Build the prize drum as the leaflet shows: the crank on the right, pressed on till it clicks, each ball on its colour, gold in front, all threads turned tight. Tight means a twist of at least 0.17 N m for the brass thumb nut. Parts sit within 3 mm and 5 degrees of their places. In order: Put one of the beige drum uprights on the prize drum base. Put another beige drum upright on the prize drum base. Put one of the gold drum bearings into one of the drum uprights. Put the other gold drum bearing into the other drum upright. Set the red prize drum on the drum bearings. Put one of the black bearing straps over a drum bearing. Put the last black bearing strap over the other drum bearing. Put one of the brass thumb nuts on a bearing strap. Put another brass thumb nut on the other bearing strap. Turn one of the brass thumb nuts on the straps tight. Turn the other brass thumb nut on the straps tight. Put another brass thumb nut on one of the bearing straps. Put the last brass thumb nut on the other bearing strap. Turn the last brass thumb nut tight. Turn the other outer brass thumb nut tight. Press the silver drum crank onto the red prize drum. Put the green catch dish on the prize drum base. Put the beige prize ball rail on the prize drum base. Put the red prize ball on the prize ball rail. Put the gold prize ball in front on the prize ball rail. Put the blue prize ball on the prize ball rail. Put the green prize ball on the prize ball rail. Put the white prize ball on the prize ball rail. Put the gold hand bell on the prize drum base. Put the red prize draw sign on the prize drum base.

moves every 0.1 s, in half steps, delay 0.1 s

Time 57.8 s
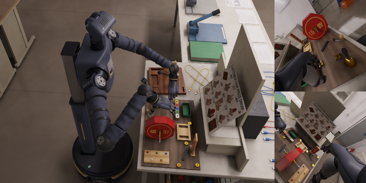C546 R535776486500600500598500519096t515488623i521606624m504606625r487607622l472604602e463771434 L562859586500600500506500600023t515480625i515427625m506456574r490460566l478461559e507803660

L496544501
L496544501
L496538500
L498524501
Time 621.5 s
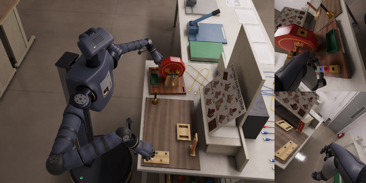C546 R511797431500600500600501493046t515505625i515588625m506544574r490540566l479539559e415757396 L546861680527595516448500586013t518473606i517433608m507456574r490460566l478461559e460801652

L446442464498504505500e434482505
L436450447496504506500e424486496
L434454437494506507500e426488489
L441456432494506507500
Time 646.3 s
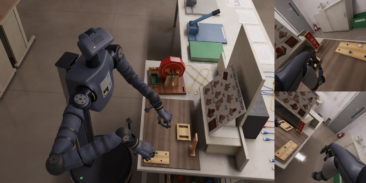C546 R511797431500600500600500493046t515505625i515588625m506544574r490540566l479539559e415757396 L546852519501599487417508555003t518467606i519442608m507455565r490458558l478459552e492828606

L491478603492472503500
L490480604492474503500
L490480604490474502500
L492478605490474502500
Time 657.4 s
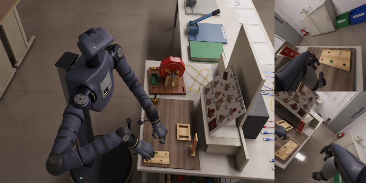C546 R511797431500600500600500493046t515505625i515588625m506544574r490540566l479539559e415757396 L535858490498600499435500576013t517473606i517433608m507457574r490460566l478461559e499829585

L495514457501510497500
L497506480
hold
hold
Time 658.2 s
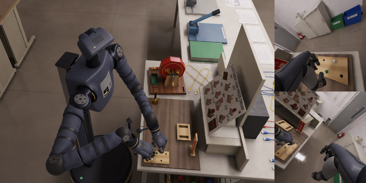C546 R511797431500600500600500493046t515505625i515588625m506544574r490540566l479539559e415757396 L534862479500600500442500581013t517473606i517433608m507457574r490460566l478461559e501827576

L503536501
L503546501
L503546501
L502538499498500501500
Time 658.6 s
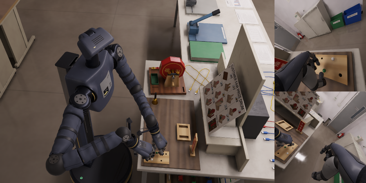C546 R511797431500600500600500493046t515505625i515588625m506544574r490540566l479539559e415757396 L535869479500600500442500581013t517473606i517433608m507457574r490460566l478461559e500828576

L502524499
L500512500
hold
L500502500
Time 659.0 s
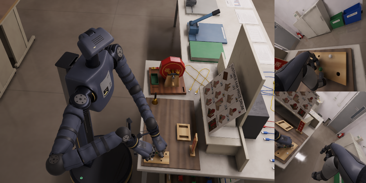C546 R511797431500600500600500493046t515505625i515588625m506544574r490540566l479539559e415757396 L535875479500600500442500581013t517473606i517433607m507457574r490460566l478461559e498829576

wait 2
Lt500496500i500503501
Lt500495500i500504501
Li500504501
Li500505500
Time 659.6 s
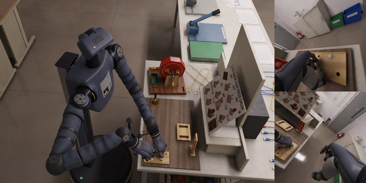C546 R511797431500600500600500493046t515505625i515588625m506544574r490540566l479539559e415757396 L535875479500600500442500581009t517470606i518436608m507457574r490460566l478461559e498829576

Li501505500
Lt500498500i501505500
Lt500503500i500505500
Lt500502500i499500500
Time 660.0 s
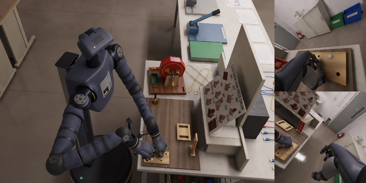C546 R511797431500600500600500493046t515505625i515588625m506544574r490540566l479539559e415757396 L535875479500600499442500581004t517468606i518441608m507457574r490460566l478461559e498829576

Lt500498499i500501499m500500499r500500499
Lt501495498i501502498m500500497r500500497l501500497
hold
Li500504499m500500497r500500497
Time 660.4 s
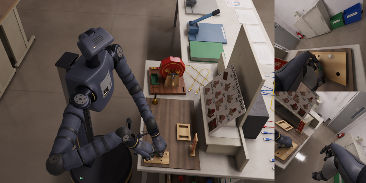C546 R511797431500600500600500493046t515505625i515588625m506544574r490540566l479539559e415757396 L535875479500600500442500581003t517468606i519442607m507456573r490460565l478461559e498829576

Lm500500497r500500497l500500498
Li500503499m500500497l500500498
Lm500500497r500500497l500500498
L500500500t499498499m500500497l500499498
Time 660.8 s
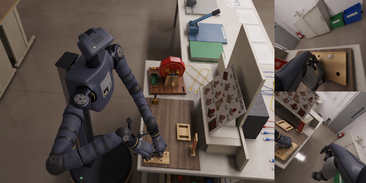C546 R511797431500600500600500493046t515505625i515588625m506544574r490540566l479539559e415757396 L535875479500600500442500581002t518466606i518442607m507456569r491460561l479460555e498829576

L500494500
L501486502m500499498r499499498l500499498
L501466504
L501448508500498500500
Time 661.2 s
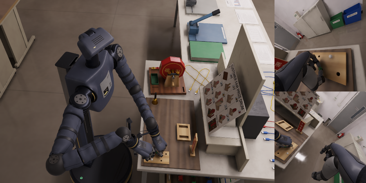C546 R511797431500600500600500493046t515505625i515588625m506544574r490540566l479539559e415757396 L535874479500600500442500581002t517466606i518442607m507456566r490460559l479459553e498828576

L502438527498494501500i501504498m500500499r500498499
L502440551496490501500
L501454577496486501500
L501466596495482504500
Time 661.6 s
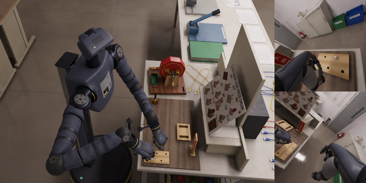C546 R511797431500600500600500493046t515505625i515588625m506544574r490540566l479539559e415757396 L536861485500600498438502578002t517466606i519442607m507456565r490458557l478459552e499828582

L502472604492480503500
L503476606492480503500e478494596
L504476607495480504500
L504476607495480504500
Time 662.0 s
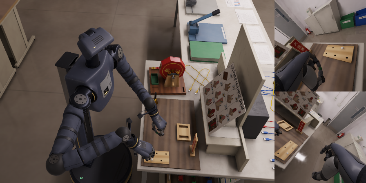C546 R511797431500600500600500493046t515505625i515588625m506544574r490540566l479539559e415757396 L536854507499600492427504569002t517466606i519442607m507456565r490458557l478459552e494829601

L503476606492480503500
L503476606492478503500
L503474606494478502500
L503476606494480502500
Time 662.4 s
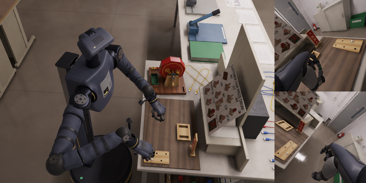C546 R511797431500600500600500493046t515505625i515588625m506544574r490540566l479539559e415757396 L536849530498599486417506556002t517466606i519442607m507456565r490458557l478459552e487823623

L503476606492480503500
L503476606492480503500
L503476606494480502500
L503476606495478504500
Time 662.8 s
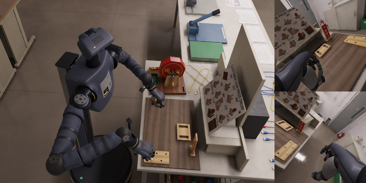C546 R511797431500600500600500493046t515505625i515588625m506544574r490540566l479539559e415757396 L537843554499598481409507542002t517466606i519442607m507456565r490458557l478459552e477809644

L501474602492480503500
L501474600492480503500
L501476602494480502500
L503476606494480502500e403468508
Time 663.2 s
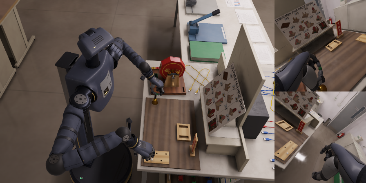C546 R511797431500600500600500493046t515505625i515588625m506544574r490540566l479539559e415757396 L537837576500597475404507527002t517466606i519442607m507456565r490458557l478459552e464789659

L504476607494478502500e394504486
L504476607494478502500e401528468
L502476608494480502500e418542458
L502476608494480502500e438550455
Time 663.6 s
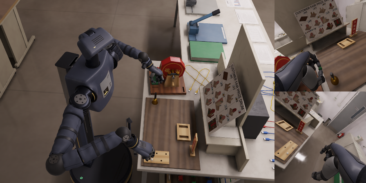C546 R511797431500600500600500493046t515505625i515588625m506544574r490540566l479539559e415757396 L538831599503595470401507511002t517466606i519442607m507456565r490458557l478459552e443787657

L503476606492480503500e461558453
L502476604493480505500e481550460
L502476604493480505500e499544468
L502476604494478502500e505524485
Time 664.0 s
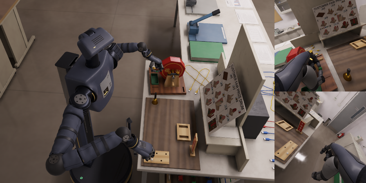C546 R511797431500600500600500493046t515505625i515588625m506544574r490540566l479539559e415757396 L538826623506594466400505495002t517466606i519442607m507456565r490458557l478459552e433798647

L503478606494478502500e507502502
L505482605492480503500
L512494602492478501500
L518508600494474500500
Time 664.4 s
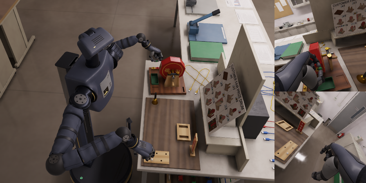C546 R511797431500600500600500493046t515505625i515588625m506544574r490540566l479539559e415757396 L539821646511592462402503479002t517466606i519442607m507456565r490458557l478459552e435801646

L525520597493472498500
L531530595492472496500
L533540590492472496500
L534546581492472496500
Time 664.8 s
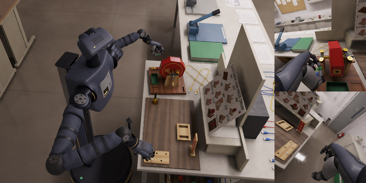C546 R511797431500600500600500493046t515505625i515588625m506544574r490540566l479539559e415757396 L544824668520589458408502460002t517466606i519442607m507456565r490458557l478459552e441801648

L537560559493474498500
L539574537495478498500
L539586513497482497500
L539596496499486498500e531530480
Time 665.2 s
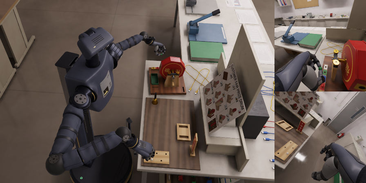C546 R511797431500600500600500493046t515505625i515588625m506544574r490540566l479539559e415757396 L552837681529585457417500444002t517466606i519442607m507456565r490458557l478459552e450805648

L539596490499488498500e533530479
L536590489499488498500
L528568490499492498500
L519544493499494498500
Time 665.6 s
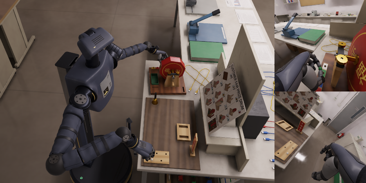C546 R511797431500600500600500493046t515505625i515588625m506544574r490540566l479539559e415757396 L561857681535584458423500436002t517466606i519442607m507456565r490458557l478459552e458812643

L509522497
L501508497
hold
hold
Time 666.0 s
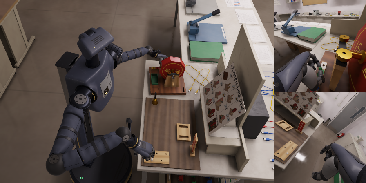C546 R511797431500600500600500493046t515505625i515588625m506544574r490540566l479539559e415757396 L563863680536584459425500434002t517466606i519442607m507456565r490458557l478459552e461814641

hold
L500506500
L497514499
L497520497
L497520497
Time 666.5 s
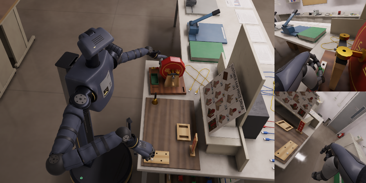C546 R511797431500600500600500493046t515505625i515588625m506544574r490540566l479539559e415757396 L563865680536584459425500434002t517466606i519442607m507456565r490458557l478459552e461814641

L497516499
L498510501
hold
hold
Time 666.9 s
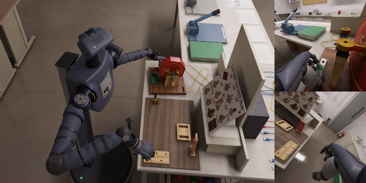C546 R511797431500600500600500493046t515505625i515588625m506544574r490540566l479539559e415757396 L563869679536584459425500434002t517466606i519442607m507456565r490458557l478459552e461815640

Lt500499500i500503499
Li500501500
Lt500501500i500499500
Lt500502500i500498500
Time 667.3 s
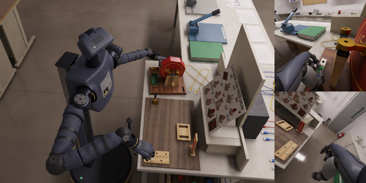C546 R511797431500600500600500493046t515505625i515588625m506544574r490540566l479539559e415757396 L563869679536584459425500434003t517466606i518442608m507456565r490458557l478459552e461815640

Lt500504501i500497499
Lt500505501i500496500
Lt499506500i499494500m500501504r500501504l500501503
Lt499506500m500500506l500501504
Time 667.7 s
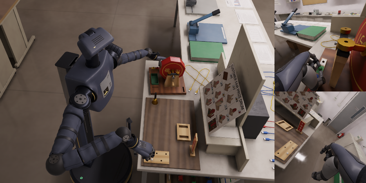C546 R511797431500600500600500493046t515505625i515588625m506544574r490540566l479539559e415757396 L563869679536584459425500434008t518470607i518438607m507456565r490458557l478459552e461815640

Lm499500506r500501503l500501503
Lt500503500m499500505r500500502l500500502
Lm500500504r500500502l500500502
Lt500501500
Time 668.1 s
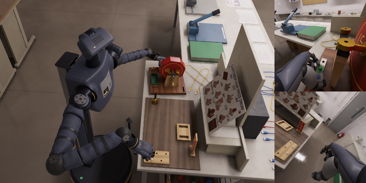C546 R511797431500600500600500493046t515505625i515588625m506544574r490540566l479539559e415757396 L563869679536584459425500434015t517475606i517434607m506456571r490459561l478460556e461815640

L500498500t500499500r500500502l501500502
L500496500r500500502
Lt500497500
Lr500501501l500500501
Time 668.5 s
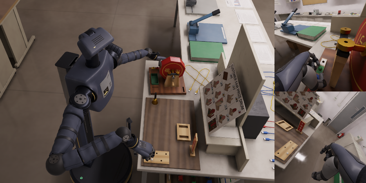C546 R511797431500600500600500493046t515505625i515588625m506544574r490540566l479539559e415757396 L563868679536584459425500434015t517475606i517434607m507456574r490459564l479460558e461815640

Lr500501501
hold
Lr500500501
L500498500i500499500r500500501
L500492500
L500482500
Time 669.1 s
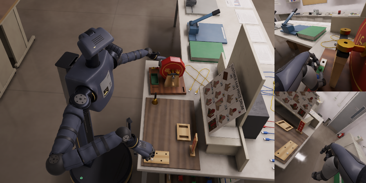C546 R511797431500600500600500493046t515505625i515588625m506544574r490540566l479539559e415757396 L563868679536584459425500434013t517473606i517433607m507456574r490460566l478460559e461815640

L500464504
L495444508
L485426510501502502500
L472416506
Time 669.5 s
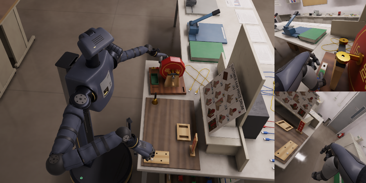C546 R511797431499600500600501493046t515505625i515588625m506544574r490540566l479539559e415757396 L562858680536584459425500434013t517473606i517433607m507456574r490460566l478460559e459813642

L462410495500504500500
L457410482500506500500
L463414465501506502500
L470418447503508501500
